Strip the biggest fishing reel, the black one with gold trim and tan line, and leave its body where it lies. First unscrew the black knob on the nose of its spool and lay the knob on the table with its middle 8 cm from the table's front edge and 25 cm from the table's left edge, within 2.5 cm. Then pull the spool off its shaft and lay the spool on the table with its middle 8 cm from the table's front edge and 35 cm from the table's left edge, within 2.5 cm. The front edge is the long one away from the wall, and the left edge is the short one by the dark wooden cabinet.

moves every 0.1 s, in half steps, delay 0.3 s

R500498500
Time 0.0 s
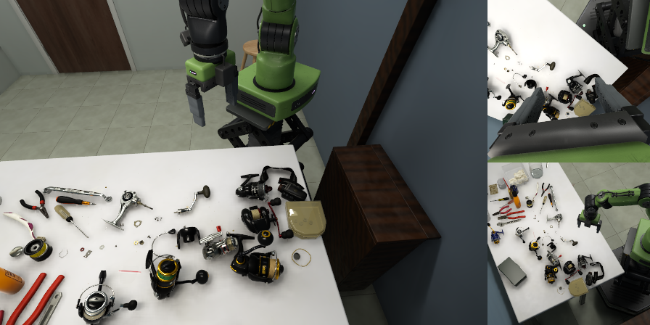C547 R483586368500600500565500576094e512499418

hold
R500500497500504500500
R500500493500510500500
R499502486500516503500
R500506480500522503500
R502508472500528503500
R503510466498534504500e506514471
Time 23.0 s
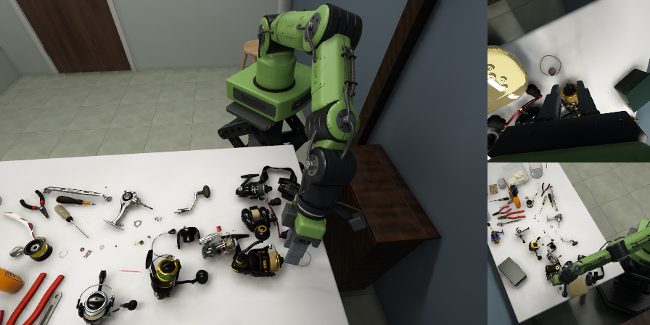C547 R524634303480594472490469405031e541546376

R487514485487554499500
R489518491490538500500
R488516494494520499500
hold
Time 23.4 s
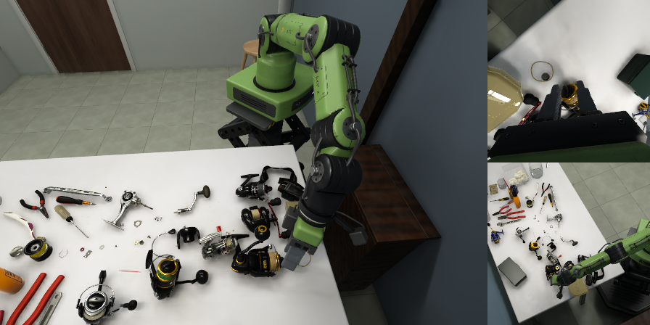C547 R523636300472592473462464415031e542553373

R497500500500502500500
hold
hold
R501498502
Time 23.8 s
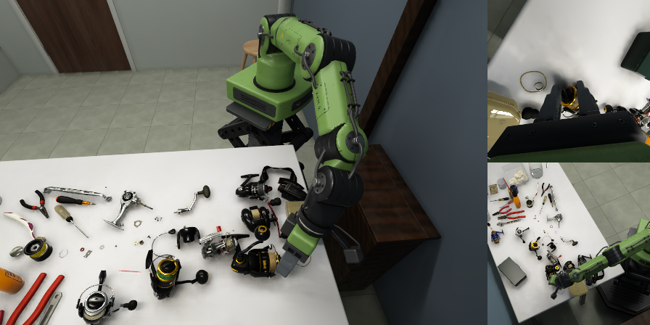C547 R521639299469592474450461422031e541557372

R501498502498500501479
hold
R501496502500500500500
hold
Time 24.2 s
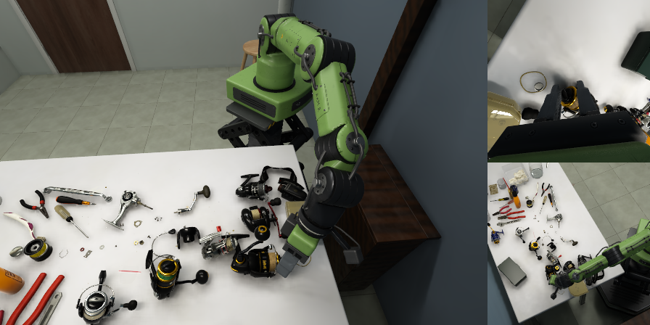C547 R521640299469592475450461422031e541558372

hold
hold
R498500504500500500521
hold
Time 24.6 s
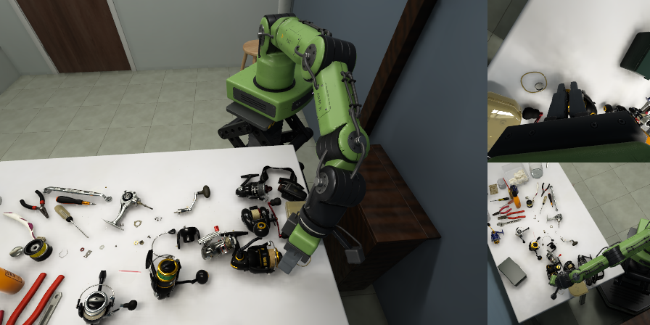C547 R521639298468591474450461423010e541558373

hold
R498498501
hold
hold
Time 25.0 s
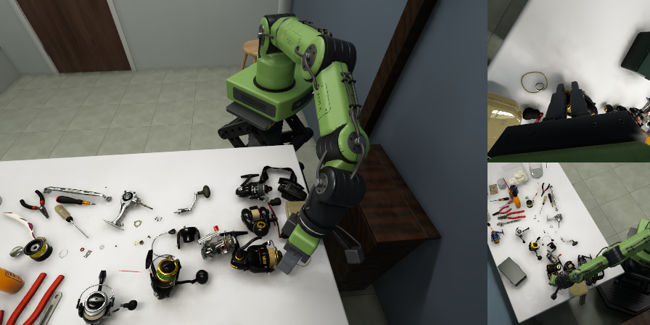C547 R521640299468591475450461423028e541558373

hold
R502490503
R504484505499496498494
R507482507504474495500
R508488511509450491500
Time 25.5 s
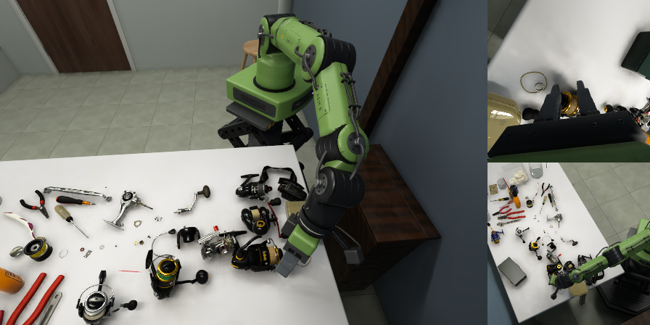C547 R521640299468591475450461422031e541558373

R506492515512440496500
R504498519515442504500
R505502521516444508500
R504504519516448508500
